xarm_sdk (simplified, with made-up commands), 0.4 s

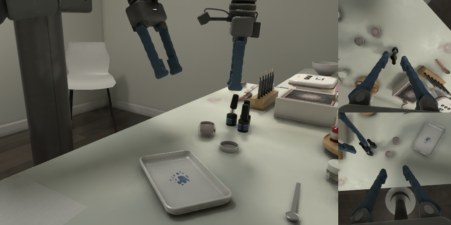R 534 -62 157, 45 -2 -89, -4 -100 1, 50. L 666 61 119, -1 0 -100, -34 94 1, 39. Camera 857 -649 264, -45 84 -31, 88 48 2
right.set_servo_cartesian([534.0, -61.8, 156.7, 179.7, -26.6, -2.2])
right.set_gripper_position(345)
left.set_servo_cartesian([666.0, 61.5, 119.1, 179.7, -0.2, -160.4])
left.set_gripper_position(269)

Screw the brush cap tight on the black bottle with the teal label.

right.set_servo_cartesian([535.3, 26.5, 110.7, 180.0, -54.1, -1.0])
right.set_gripper_position(318)
left.set_servo_cartesian([666.8, 61.2, 117.7, 179.9, 0.0, -160.1])
